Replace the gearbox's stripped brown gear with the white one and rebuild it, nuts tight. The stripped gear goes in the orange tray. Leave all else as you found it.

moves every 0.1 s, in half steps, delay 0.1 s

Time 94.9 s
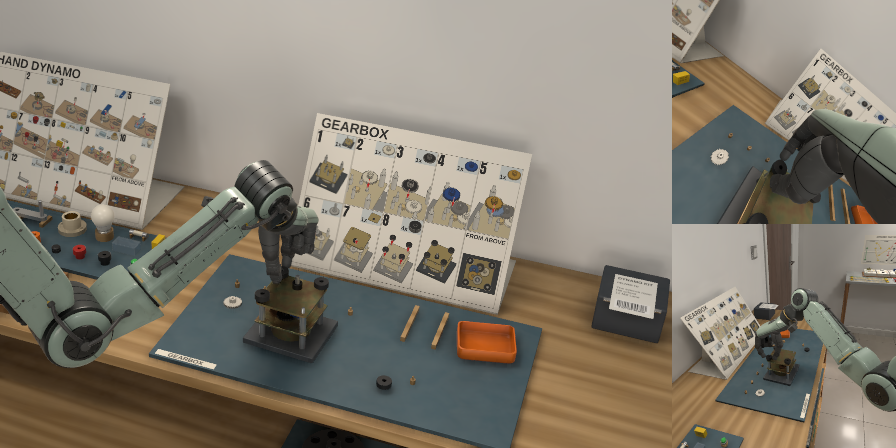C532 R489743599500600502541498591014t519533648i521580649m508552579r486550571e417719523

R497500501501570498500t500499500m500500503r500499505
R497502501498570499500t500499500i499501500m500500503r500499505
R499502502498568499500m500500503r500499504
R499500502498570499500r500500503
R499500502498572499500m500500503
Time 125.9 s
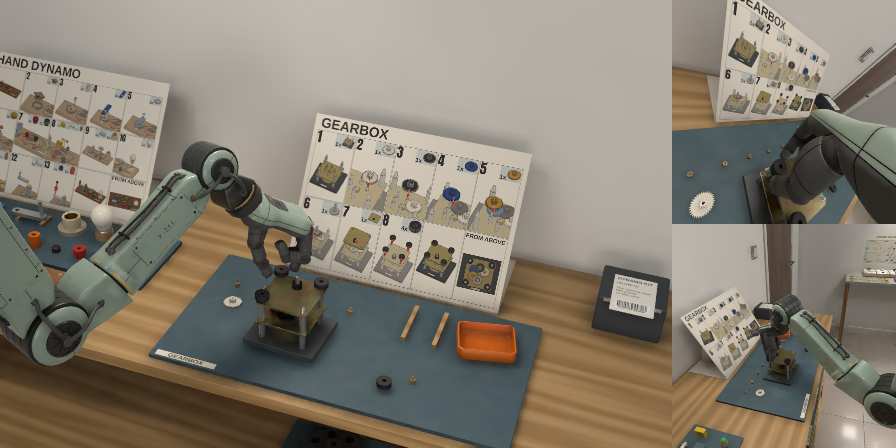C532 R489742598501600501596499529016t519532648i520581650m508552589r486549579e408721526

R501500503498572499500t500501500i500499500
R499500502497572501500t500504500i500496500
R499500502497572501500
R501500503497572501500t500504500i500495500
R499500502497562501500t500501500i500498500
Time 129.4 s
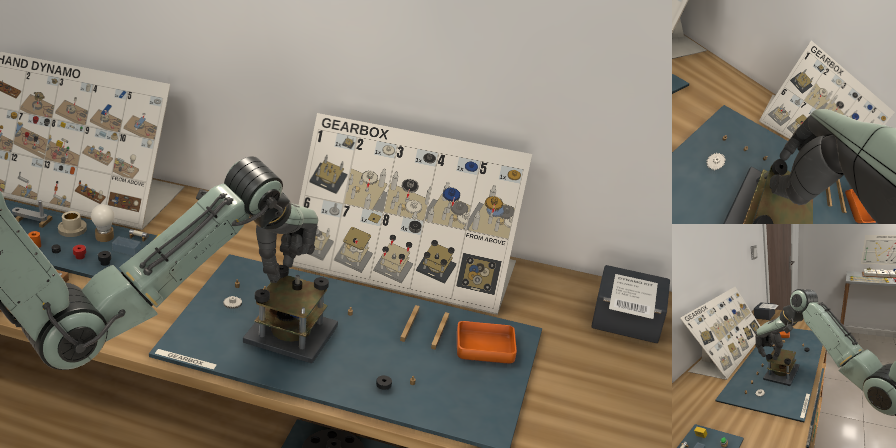C532 R489742598500600501552499585015t519532648i521581650m508553580r487549571e415719523

R499500502501570498500m500498505r500499506
R500500500498568499500m500500503r500499505
R499500502498568499500
R499502502498570499500m500501502
R499500502498572499500m500501502
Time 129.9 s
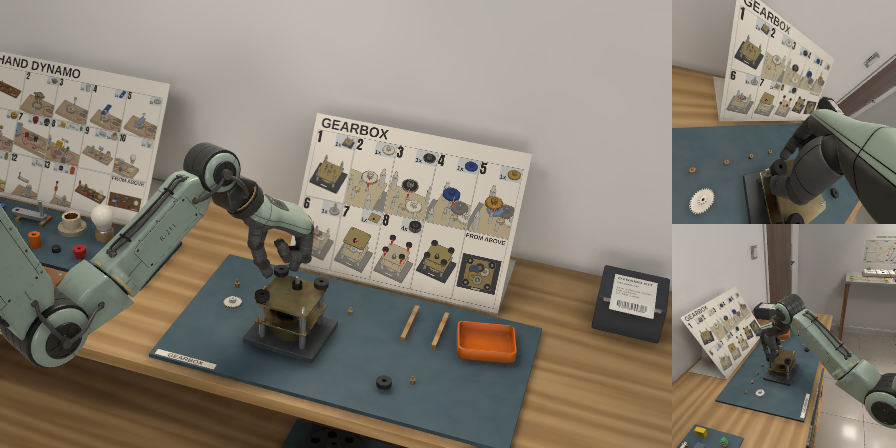C532 R489742599501600501594498535015t519532648i521581650m508551587r486548579e408721525

R499498502498572499500m500501502
R499500502497572501500t500503500i500496500
R501502503497572501500t500504500i500495500
R501500503497572501500t500504500i500495500
R499500502497572501500t500499500i500499500
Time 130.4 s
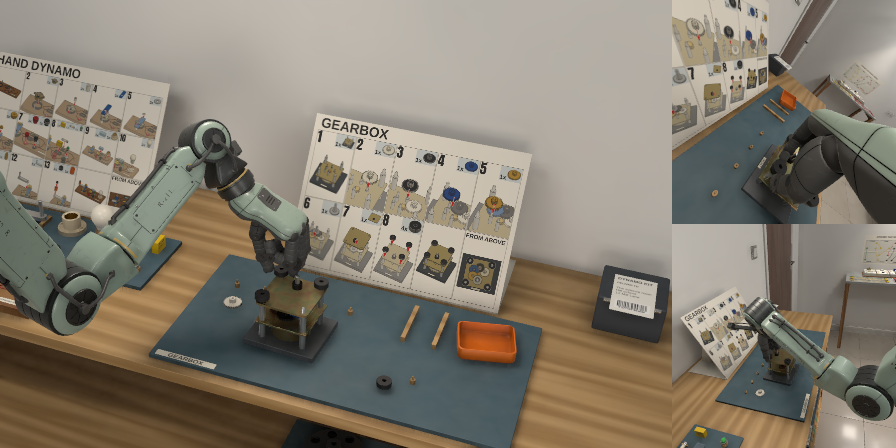C532 R489742599502600500594498467011t519535648i521578650m508552589r486548579e410716538

R499498502497534501500t501504499i501494498m500500499r500500499
R499498502497474501500t502510498i502489497m500500496r500500497
R498498499500438500500t501514496i502485495r500500496
R498498496502428501500i502486496m500500496
R499500497500426500500i502485496m500500496r500500497
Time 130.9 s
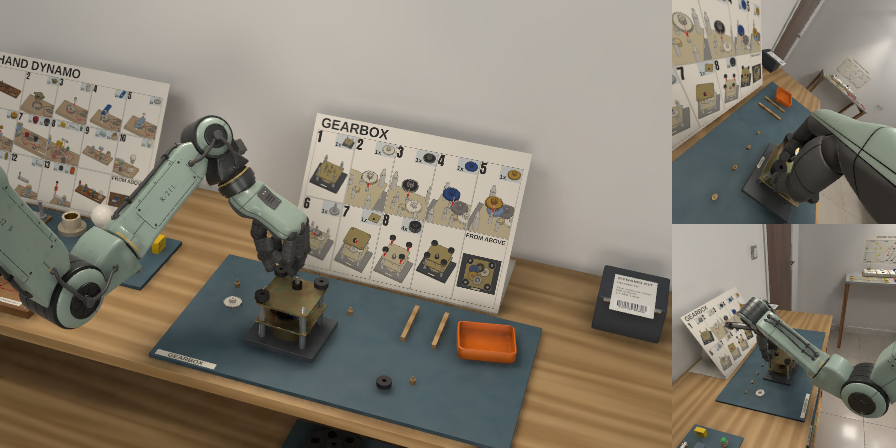C532 R489742599502600499596498473008t520537648i521577650m508552585r487548576e411715540

R498500499500426500500m500500496r500500497
R499498497502428501500m500500496r500501497
R499498497502428501500m500500496r500501497
R499500497502428501500
R499500497502428501500m500501497r500501497
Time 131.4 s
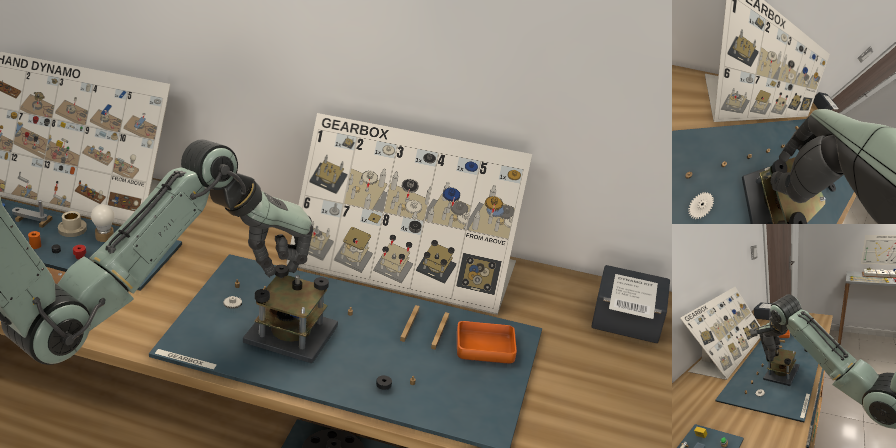C532 R489742599501600500591499541008t520537648i521577650m508552579r486549571e408721527

R499500497502430501500
R499500497502430501500
R501500498500430500500t500512497m500501499r500502498
R501500498499428502500
R501500498501428503500
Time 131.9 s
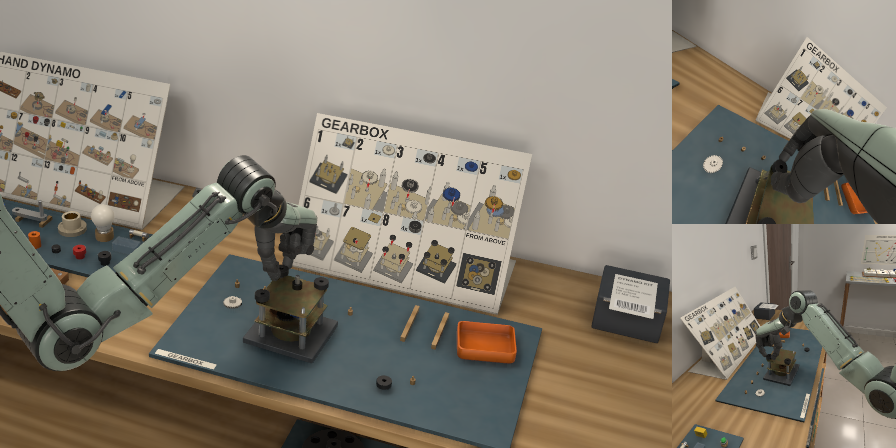C532 R489742599502600501545498589009t520537648i521576650m508554576r486551568e414720523

R501500498501428503500
R501500498501426503500
R501500498499426502500
R501500498499426502500t500507499i501491498
R501500498499426502500t500501500i500499500
